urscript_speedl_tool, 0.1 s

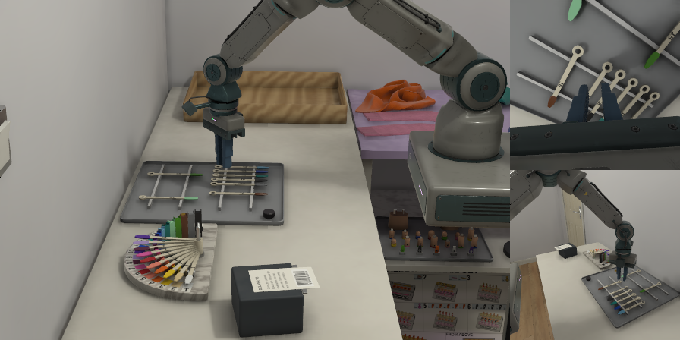R -70 728 1862, 0 100 0, -56 0 83, 17. Base. Camera 806, 0 37 93, 100 0 0

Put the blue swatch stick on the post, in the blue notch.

speedl(in_tool([-0.139, 0.184, 0.057, 0.02, -0.01, 1.57]), a=5)
rq_move(215)
set_base([0.000, 0.000, 0.00])
